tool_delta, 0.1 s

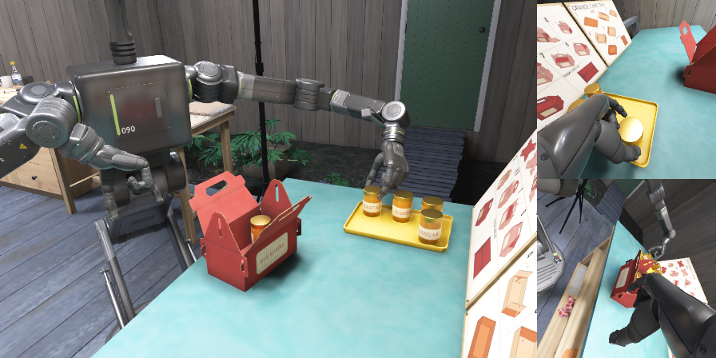R -286 362 725, 18 97 -18, 72 0 70, 57, tips 15 -2 124, 15 96 126, 7 44 74, -10 41 66, -21 39 60. L 266 476 988, -45 89 -9, -20 0 98, 40, tips 15 -9 124, 15 -84 126, 6 -43 74, -10 -40 66, -22 -39 60. Base. Camera 554, -2 40 92, 100 5 0

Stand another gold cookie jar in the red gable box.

R500500500500500500501t500500500m500500500r500500500l500500500 L502500501t500500500i500500500m500500500l500500500 B500500500
